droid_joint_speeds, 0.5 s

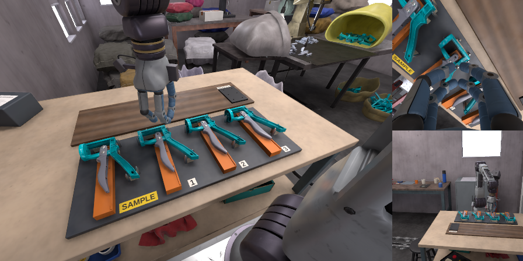R joints -19 -4 120 0 64 55, 667 121 110, 1 0 -100, 81 -58 1, 6, tips 19 -11 147, 18 11 147, -18 8 146, -18 -8 146. Torso joints 221. Base. Head -22 42. Camera 327 159 359, 69 -27 -68, -37 -93 0

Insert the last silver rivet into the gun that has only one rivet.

[-0.02, 0.06, 0.14, 0.01, -0.21, 0.02, 1.00, 0.000, 0.000, 0.000, 0.000, 0.000, 0.000, 0.000, 0.000, 0.000, 0.000, 0.000, 0.000, 0.000, 0.000, 0.000, 0.000, 0.00, 0.00]
